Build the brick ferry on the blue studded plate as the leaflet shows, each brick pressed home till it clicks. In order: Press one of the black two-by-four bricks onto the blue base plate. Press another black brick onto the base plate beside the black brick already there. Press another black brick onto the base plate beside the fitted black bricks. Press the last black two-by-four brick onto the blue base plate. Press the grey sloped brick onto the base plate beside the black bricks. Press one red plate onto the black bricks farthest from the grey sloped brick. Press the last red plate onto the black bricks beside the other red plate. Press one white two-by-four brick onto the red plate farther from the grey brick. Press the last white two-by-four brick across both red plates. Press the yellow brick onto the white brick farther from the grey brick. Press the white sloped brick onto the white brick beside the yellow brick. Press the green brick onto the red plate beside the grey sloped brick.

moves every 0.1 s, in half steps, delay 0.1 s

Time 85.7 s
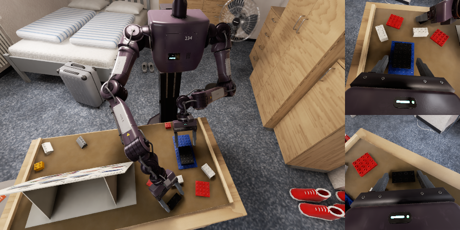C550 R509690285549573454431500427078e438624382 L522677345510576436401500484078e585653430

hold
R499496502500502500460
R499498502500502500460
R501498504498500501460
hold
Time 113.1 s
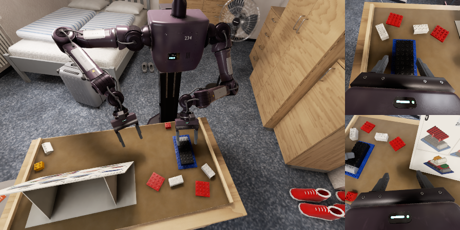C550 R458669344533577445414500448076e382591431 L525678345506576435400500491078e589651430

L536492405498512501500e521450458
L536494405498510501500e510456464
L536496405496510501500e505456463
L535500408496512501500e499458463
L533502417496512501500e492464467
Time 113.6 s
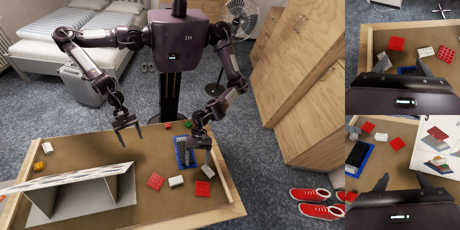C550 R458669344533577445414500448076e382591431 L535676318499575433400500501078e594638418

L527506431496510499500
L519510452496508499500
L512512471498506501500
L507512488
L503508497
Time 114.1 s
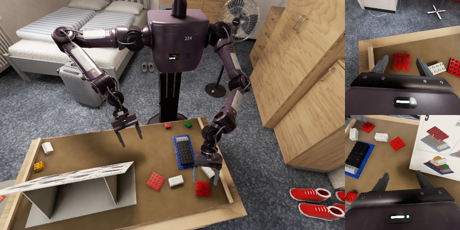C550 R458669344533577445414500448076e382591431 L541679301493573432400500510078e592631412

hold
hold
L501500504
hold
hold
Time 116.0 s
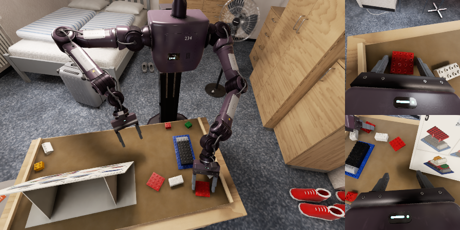C550 R458669344533577445414500448076e382591431 L541692298493573432400500510078e588633411

hold
L501498502500500500460
L501498504500500500460
L501498504500500500460
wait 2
L501496502498500501460
L501498502500500500490
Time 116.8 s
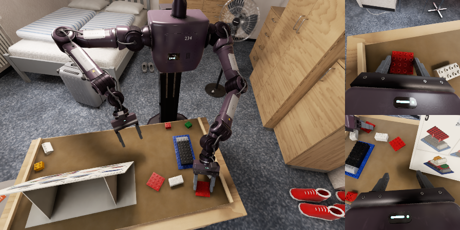C550 R458669344533577445414500448076e382591431 L541692298493573432400500510063e587633411

L503498503500500500490
L502494501500500500490
L501476504
L500454506
L493448525500496500500
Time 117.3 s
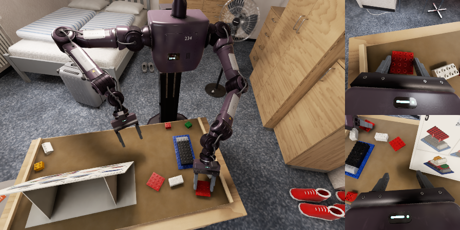C550 R458669344533577445414500448076e382591431 L541688298493573432400500510062e588632411

L482456549500490500500
L470468574500486500500
L463478591500484500500e505536530
L457486599500484500500e497542532
L458492596500482500500e490540528
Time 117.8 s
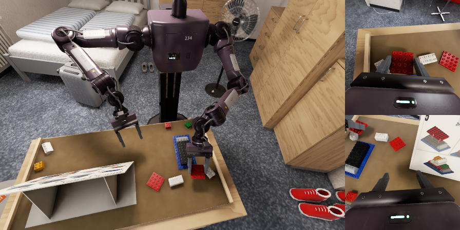C550 R458669344533577445414500448076e382590431 L534679313500573432400500501062e593637416

L464500588500482500500
L468506574500484500500
L477512555500488500500
L486516536502492499500
L495514518
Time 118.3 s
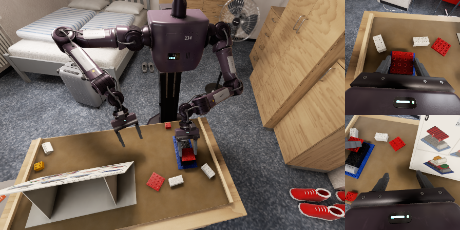C550 R458669344533577445414500448076e382591431 L524680335510573432401500485062e591645423

L500512506
hold
hold
L501498504
hold
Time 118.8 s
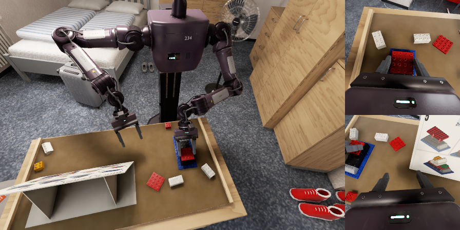C550 R458669344533577445414500448076e382591431 L524682336511573433401500484062e590646423

hold
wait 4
L502504491
L503508482
L502506487
L501504498
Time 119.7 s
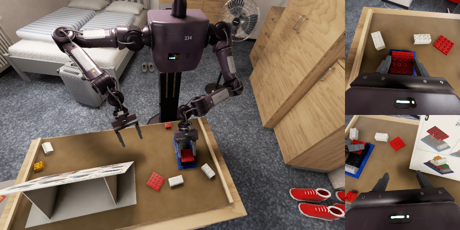C550 R458669344533577445414500448076e382591431 L524683334511573433401500484062e590644422

L503504503
L503504503
L501506502
L501508502
L501504502
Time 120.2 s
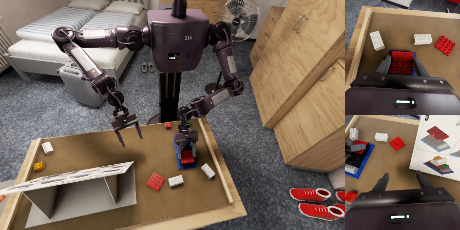C550 R458669344533577445414500448076e382591431 L524684333511573433401500484062e590644421

L501500502
hold
hold
hold
hold
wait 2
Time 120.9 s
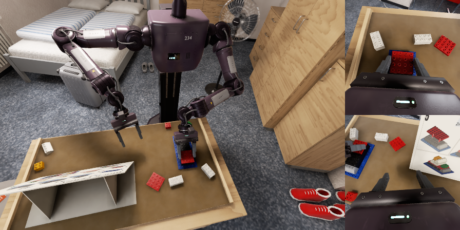C550 R458669344533577445414500448076e382591431 L524684333511573433401500485062e590644421

L501500502500502500510
L501500502500502500508
hold
L503500503500500500500
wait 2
L501490502
L501476502
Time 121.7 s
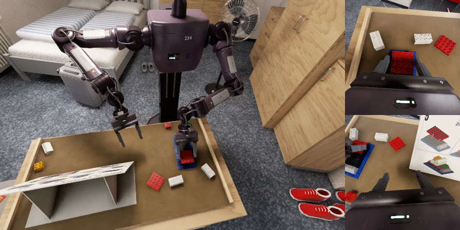C550 R458669344533577445414500448076e382591431 L524685333511573433401500485070e591644421

L501476502
L502488501
hold
hold
L501498502498500501461
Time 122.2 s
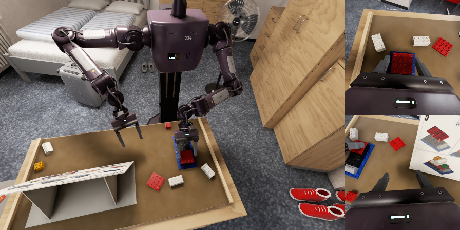C550 R458669344533577445414500448076e382591431 L524681333511573433401500485070e590645422

hold
hold
hold
hold
hold
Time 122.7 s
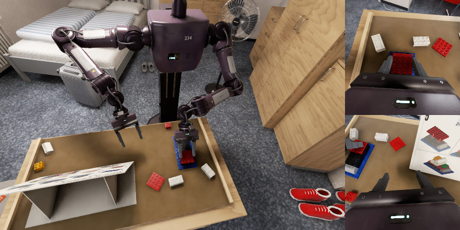C550 R458669344533577445414500448076e382591431 L524681333510573432401500485048e590644422

hold
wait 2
L503504503
L502512501
L502518501
L501522502
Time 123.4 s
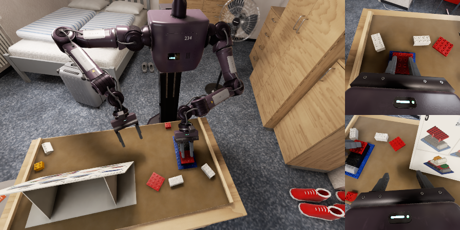C550 R458669344533577445414500448076e382591431 L524683333510573432401500485031e590644421

L502530501
L502538501
L502540501
hold
L507538502
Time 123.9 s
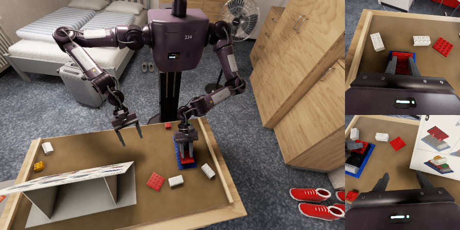C550 R458669345533577445414500448076e382592431 L524683333510571430401499485031e592641420

hold
L507540502
L507548502
L507556502
L505556503
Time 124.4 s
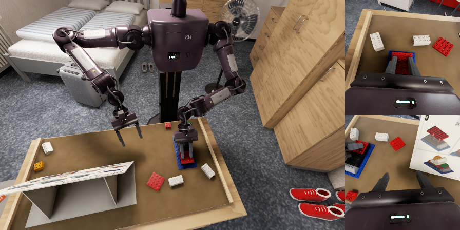C550 R458669345533577445414500448076e382592431 L524684333510570430401499485031e592641420

hold
hold
L507550502
L507524502
L505496503
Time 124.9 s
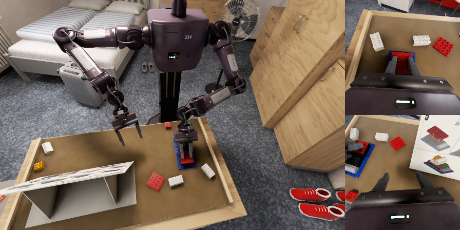C550 R458669345533577445414500448076e382592431 L524684333511570429401499485031e592641419

L504478501
L504466501
L502476508
L500490508
hold
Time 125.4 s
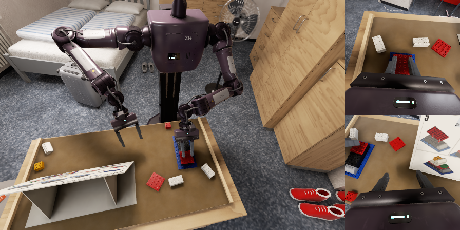C550 R458669344533577445414500448076e382591431 L524679333510573432401500485031e590644422

hold
hold
hold
R519490492500516500500 L515482500502512501500
R536482481500532500500 L531468499502524501500
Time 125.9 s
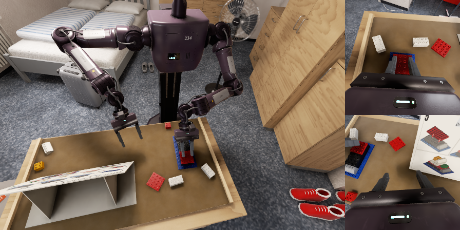C550 R458669344532577445413500450076e382591431 L524679333509573432401500486031e590645422

R551488470498538501500e548658444 L548468498502530499500e537504526
R564500462498540501500e574636415 L560474497502532499500e543498525
R576506456500542500500e600606390 L569476494502534501500e551488522
R589514448500548500500e629570369 L583476492502538501500e559476524
R591516441499550502500e643534365 L590478494502538499500
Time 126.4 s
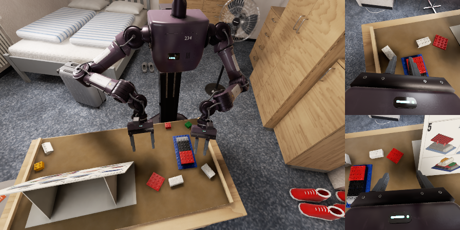C550 R475669334510577437401502486076e397625413 L540671332488574434401500517031e600645429

R575516444497542503500e632500391 L580482497502534499500
R560518450498538501500e611464410 L568486498502530499500
R541520448498538501500e602440421 L565486499502530499500
R514522435499544502500e595454442 L568490498502534499500
R492526438498544501500 L565498499502534499500
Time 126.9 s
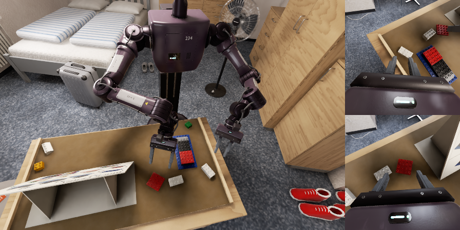C550 R492675317483576437403500526076e430622384 L561667330469576443412500548031e614636434

R478520456498532501500 L546504499502528499500
R474512477500520500500 L525508501502518499500
R483508493499510498500 L507508504
R492508502 L499508504
hold
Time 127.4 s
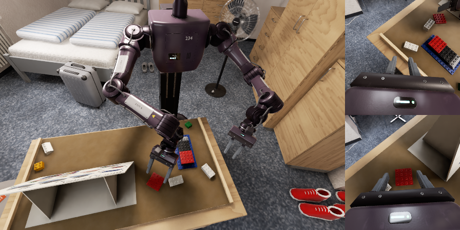C550 R488680308469575442412500547076e442620380 L570669330459577450422499563031e618632434

hold
hold
hold
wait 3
R497498503 L497498503
R495498504
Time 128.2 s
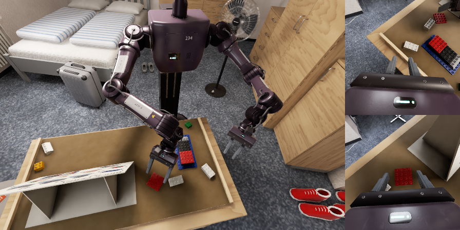C550 R488680308469575442412500547076e441621381 L570669330460577450422499562031e618632434

hold
hold
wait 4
R496516495
R493536490
R491542492
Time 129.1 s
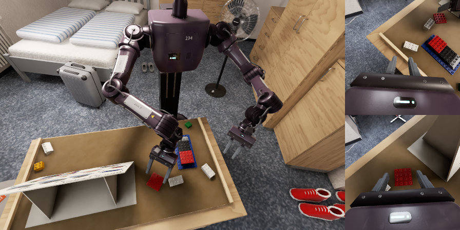C550 R487682307469575442412500547076e441621381 L570669330460577450422499562031e618632434

R495538497
R498528501
R499518502 L499498502
R499508502
hold
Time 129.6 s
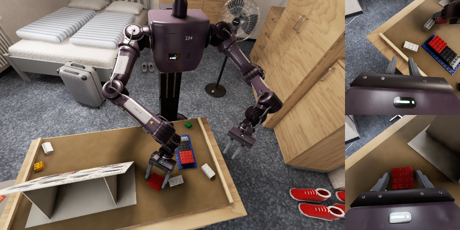C550 R486691306469575442412500547076e440623382 L570669330460577450422499562031e618632434

hold
R501498502500500500460
R501498502500500500460
R499498502500500500460
hold
hold
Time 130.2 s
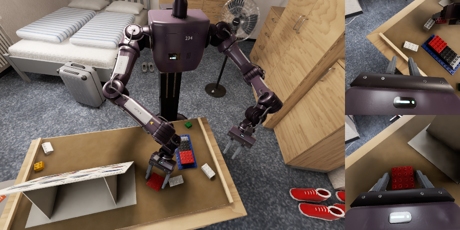C550 R486692306469575442412500547076e440623382 L570669330460577450422499562031e618632434

R499498504500500500460
R499494504500500500490
R501474502500500500490
R501454504496498501490
R515444521483490507500
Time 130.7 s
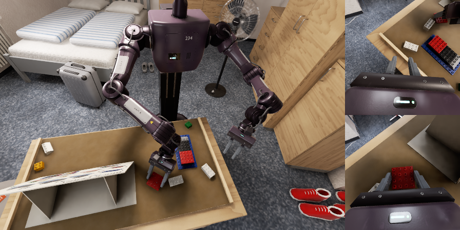C550 R486689306469575442412500547063e440622381 L570669330460577450422499562031e618632434

R531444541471482513500
R548450561463474515500e489518512
R563456577461470516500e487536519
R570464587468468512500e485530519
R573472595483466505500
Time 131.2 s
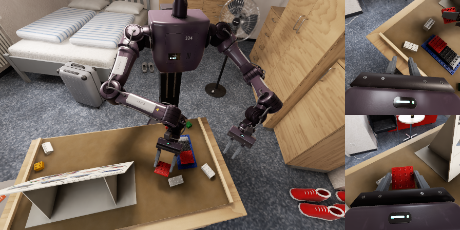C550 R497675318476554419404500529063e436627384 L570669330459577450422499563031e618632434

R573484597502466499500
R576498598520466498500e504552532
R569516590535468500500e506578555
R554528576542470500500e521594575
R532534551536476502500e522572566
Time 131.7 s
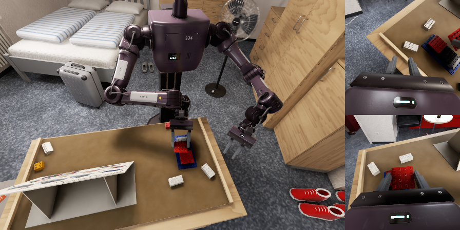C550 R517673343501560420400499498063e436641394 L570669330459577450422499563031e618632434

R514534525526484503500e513542544
R503524510515492502500e501514516
R499514504e493496498
Re491492490
hold
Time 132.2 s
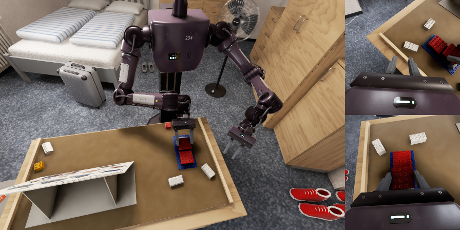C550 R522681350510576436401500484063e438652405 L570669330459577450422499562031e618632434

hold
hold
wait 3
R498506501
R498514499500502500500
R497512497
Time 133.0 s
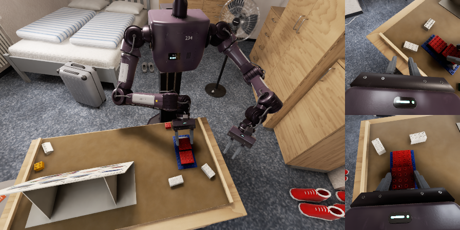C550 R522682350510576435401500484063e437651404 L570669330459577450422499562031e618632434

R499506498
R498504501
R498504501
R499506502
R499510502
